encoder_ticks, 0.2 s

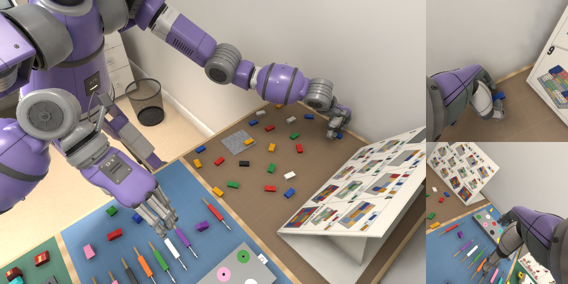R joints 69 62 -34 143 -129 97 -119, 419 -206 225, 0 0 -100, 100 0 0, 96, tips 15 -12 123, 21 106 124, 4 106 125, -13 107 122. L joints 75 15 -6 42 -15 -62 74, 689 389 10, 22 -9 -97, -36 -93 0, 16, tips 17 -25 106, 17 -69 108, 7 -44 74, -10 -40 66. Torso joints 405. Base. Camera 658 -331 655, -37 55 -75, 85 52 -4
2835,2755,1662,3679,577,3146,689,96,15,-12,123,21,106,124,4,106,125,-13,107,122,2902,2217,1985,2524,1874,1342,2888,16,17,-25,106,17,-69,108,7,-44,74,-10,-40,66,405,0,0,2048

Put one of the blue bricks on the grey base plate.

2835,2754,1662,3679,578,3146,688,96,15,-12,123,21,106,124,4,106,125,-13,107,122,2901,2217,1983,2523,1871,1346,2892,17,17,-25,107,17,-69,108,7,-44,74,-10,-40,66,405,0,0,2048
